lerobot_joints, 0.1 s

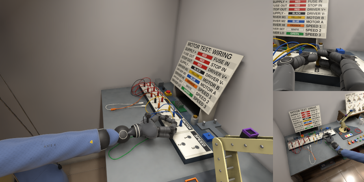R joints 12 32 -39 74 33 0 132, 923 -403 68, 100 -5 -3, -5 -100 -2, 0, tips 0 -13 159, 15 5 161, -15 12 161. Torso joints 934. Base. Camera 543 -840 538, 34 81 -47, 92 -39 0
{"j1.pos": 12.5, "j2.pos": 32.0, "j3.pos": -38.6, "j4.pos": 74.2, "j5.pos": 32.7, "j6.pos": -0.2, "j7.pos": 131.8, "grip.pos": 0, "thumb_x.pos": 0.0, "thumb_y.pos": -13.5, "thumb_z.pos": 158.9, "index_x.pos": 15.2, "index_y.pos": 4.9, "index_z.pos": 161.1, "middle_x.pos": -15.2, "middle_y.pos": 12.2, "middle_z.pos": 160.8, "t1.pos": 934.3, "forward.pos": 0.0, "left.pos": 0.0, "turn_left.pos": 0.0}

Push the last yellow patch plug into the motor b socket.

{"j1.pos": 12.6, "j2.pos": 31.3, "j3.pos": -38.6, "j4.pos": 72.6, "j5.pos": 32.6, "j6.pos": 0.8, "j7.pos": 132.0, "grip.pos": 0, "thumb_x.pos": 0.0, "thumb_y.pos": 3.4, "thumb_z.pos": 147.8, "index_x.pos": 15.2, "index_y.pos": -9.9, "index_z.pos": 151.0, "middle_x.pos": -15.2, "middle_y.pos": -2.4, "middle_z.pos": 152.5, "t1.pos": 933.8, "forward.pos": 0.0, "left.pos": 0.0, "turn_left.pos": 0.0}
